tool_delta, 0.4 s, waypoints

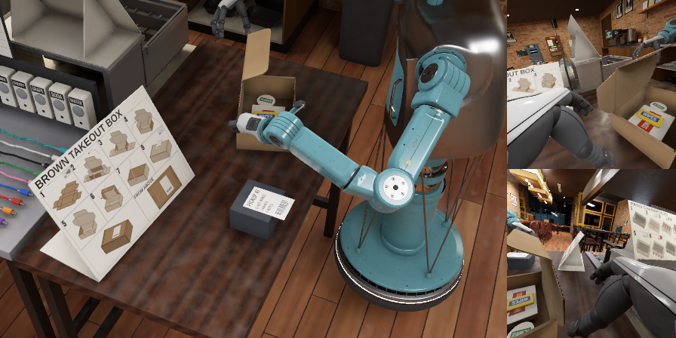R -40 1103 1704, 15 79 -59, -82 -23 -52, 86, tips 15 -4 124, 22 97 126, 4 97 126. L 27 1126 1265, 14 84 53, 92 9 -39, 84, tips 15 3 124, 21 -96 126, 4 -96 125. Base. Camera 2078, 1 71 71, 100 -2 0

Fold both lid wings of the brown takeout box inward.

R499500500500500500499t500500500i500500500m500500500 L511402493494510532499t500500500m500500500 B500500500
